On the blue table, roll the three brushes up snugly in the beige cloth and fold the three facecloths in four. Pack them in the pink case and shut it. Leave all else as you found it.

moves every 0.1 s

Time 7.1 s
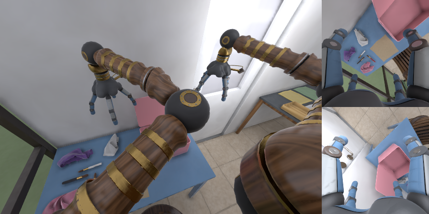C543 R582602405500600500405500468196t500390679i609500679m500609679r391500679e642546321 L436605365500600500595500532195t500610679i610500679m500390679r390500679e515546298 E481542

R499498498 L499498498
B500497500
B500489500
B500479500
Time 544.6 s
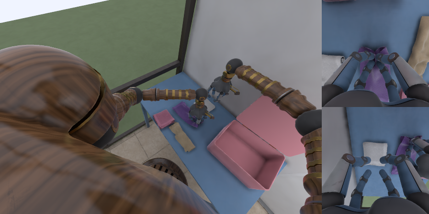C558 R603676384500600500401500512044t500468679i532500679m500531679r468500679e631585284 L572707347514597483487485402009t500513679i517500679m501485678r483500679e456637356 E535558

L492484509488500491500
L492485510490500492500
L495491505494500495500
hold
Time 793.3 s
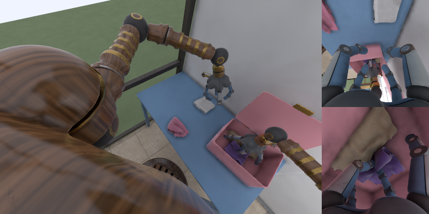C558 R639709292495600496425493434006t500487680i615500677m500512679r378500675e655607195 L593651362530593478519516597068t500544679i544500679m500456679r456500679e471557387 E535558

R498505499
R498503500
hold
hold
hold
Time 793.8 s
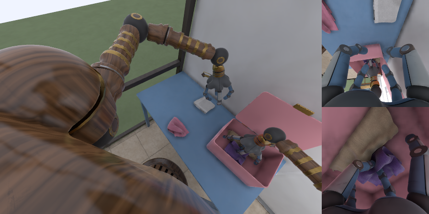C558 R638710292495600496425493434006t500487680i615500677m500512679r378500675e655608196 L593651362530593478519516597068t500544679i544500679m500456679r456500679e471557387 E535558

R500497500502500498500
R502495502503500496500
R503494503504500495500
R502494503504500495500
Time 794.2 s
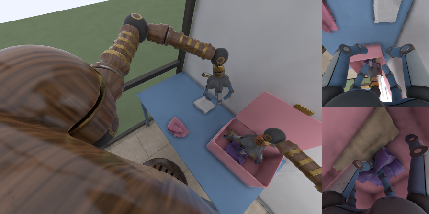C558 R640709293499600499425499434006t500486680i615500677m500512679r378500675e655607194 L593651362530593478519516597068t500544679i544500679m500456679r456500679e471557387 E535558

R503495503504500495500
R503495503504500496500
R503496503504500496500
R503496503504500495500
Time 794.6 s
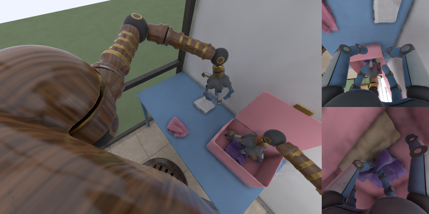C558 R642708294505600505425508434006t500486680i615500677m500511679r378500675e655607192 L593651362530593478519516597068t500544679i544500679m500456679r456500679e471557387 E535558

R503496504504500495500
R503497504504500496500
R503498504504500496500
R503497504504500496500
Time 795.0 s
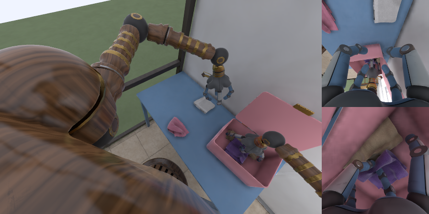C558 R644707297512599511426516435006t500486680i615500677m500511678r378500675e654607190 L593651362530593478519516597068t500544679i544500679m500456679r456500679e471557387 E535558

R502497502502500497500
hold
hold
hold
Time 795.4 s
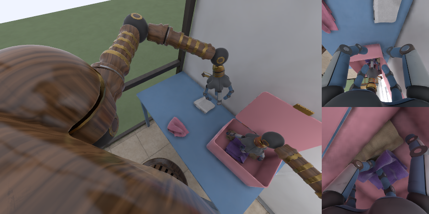C558 R645707297514598513426519435006t500486680i615500677m500511678r378500675e654608190 L593651362530593478519516597068t500544679i544500679m500456679r456500679e471557387 E535558

hold
Rt500517490i502500499m500479487r500500499
Rt500508493i511500495m500491492r492500495
R498499499t500492498i517500491m500508499r481500487
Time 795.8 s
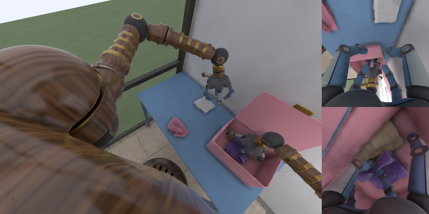C558 R645707297514598513426519435008t500485679i622500674m500511677r373500672e654608190 L593651362530593478519516597068t500544679i544500679m500456679r456500679e471557387 E535558

Rt500484500i525500484m500518501r479500485
Rt500485500i521500485m500520502r485500489
Rm500514502r492500493
Rt500498500m500505501
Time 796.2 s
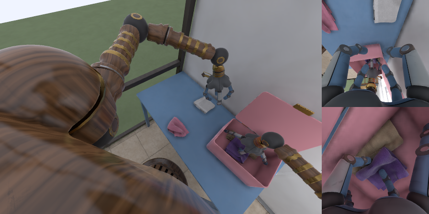C558 R645707297514598513426519435041t500469679i645500659m500530678r356500659e654608190 L593651362530593478519516597068t500544679i544500679m500456679r456500679e471557387 E535558

R499498500t500501500
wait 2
R498498499
hold
R498499499
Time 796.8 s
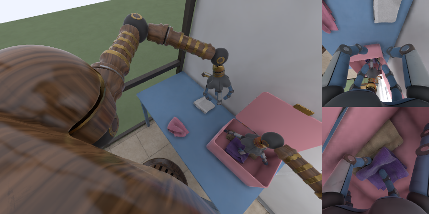C558 R644707297514598513426519435041t500470679i646500658m500530679r354500657e654608189 L593651362530593478519516597068t500544679i544500679m500456679r456500679e471557387 E535558

hold
hold
R498498499
hold
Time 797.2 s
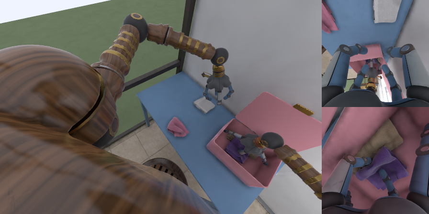C558 R644707297514598513426519435041t500470679i646500658m500530679r354500657e654608189 L593651362530593478519516597068t500544679i544500679m500456679r456500679e471557387 E535558

hold
hold
R498499499
hold
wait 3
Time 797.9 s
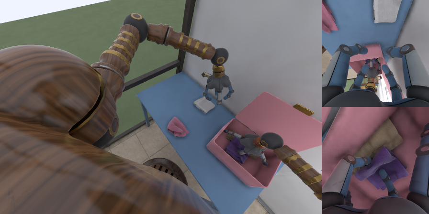C558 R644707296514598513426519435041t500470679i646500658m500530679r354500657e654608189 L593651362530593478519516597068t500544679i544500679m500456679r456500679e471557387 E535558

R498493499
R498487499
R498485499
R497485499499500501500
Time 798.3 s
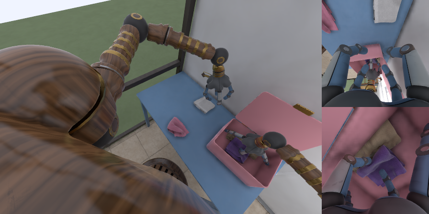C558 R643703296514598513426519435041t500470679i646500658m500530679r354500657e655606188 L593651362530593478519516597068t500544679i544500679m500456679r456500679e471557387 E535558

R498485499
R498484499499500501500
R494479496499500501500
R490474492498500502500
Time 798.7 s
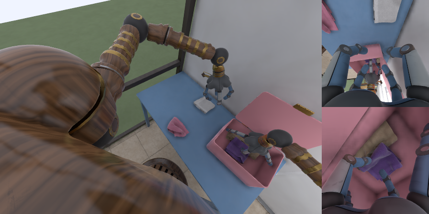C558 R642695295512599511426517435041t500470679i646500658m500530679r354500657e656603188 L593651362530593478519516597068t500544679i544500679m500456679r456500679e471557387 E535558

R489471490498500503500
R488469490497500503500e503491498
R487469490497500503500
R488470491497500502500
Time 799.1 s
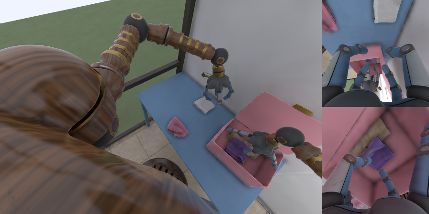C558 R637683290508599508425511434041t500470679i646500658m500530679r354500657e658598185 L593651362530593478519516597068t500544679i544500679m500456679r456500679e471557387 E535558

R488470491497500502500
R489471491497500503500
R493482494
hold
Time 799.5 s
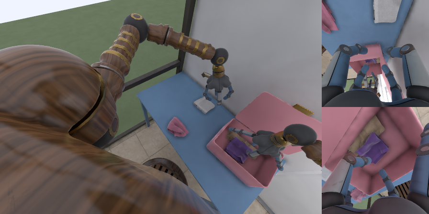C558 R634674287506600505425507434041t500470679i646500658m500530679r354500657e659592184 L593651362530593478519516597068t500544679i544500679m500456679r456500679e471557387 E535558

hold
hold
hold
hold
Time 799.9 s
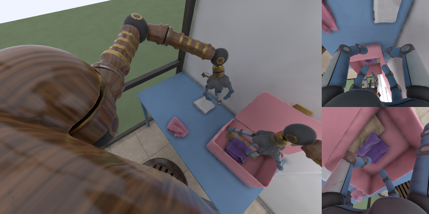C558 R634674287505600504425507434041t500470679i646500658m500530679r354500657e659592185 L593651362530593478519516597068t500544679i544500679m500456679r456500679e471557387 E535558

L498501502500498501500t500506500i505500500m500494500r494500500
L499504506500496502500t500511500i511500500m500489500r489500500
L499505507500496503500t500515500i516500500m500484500r484500500
L499505507500495503500t500516500i518500500m500483500r483500500
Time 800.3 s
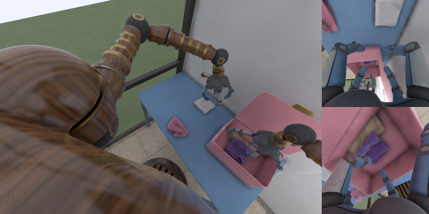C558 R634674287505600504425507434041t500470679i646500658m500530679r354500657e659592185 L593654365528594480514517598095t500558679i557500679m500443679r443500679e473558387 E535558

L499505507500495503500t500517500i518500500m500482500r482500500
L498505506500495503500t500517500i518500500m500482500r482500500
L498505507500495504500t500517500i518500500m500482500r482500500
L498506507500496504500t500517500i518500500m500482500r482500500
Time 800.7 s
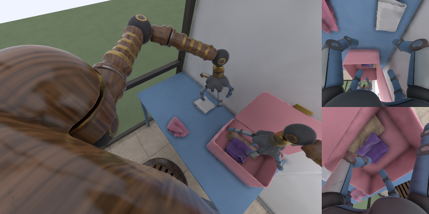C558 R634674287505600504425507434041t500470679i646500658m500530679r354500657e659592185 L593657368524595481505518598139t500580679i579500679m500421679r421500679e475558386 E535558

L499506506500496503500t500518500i518500500m500482500r482500500
L499505507501495503500t500516500i518500500m500482500r482500500e510502499
L498505507501495503500t500514500i517500499m500483499r483500499e511501499
L499505507500495503500t500515499i516500499m500484499r484500499e510503498
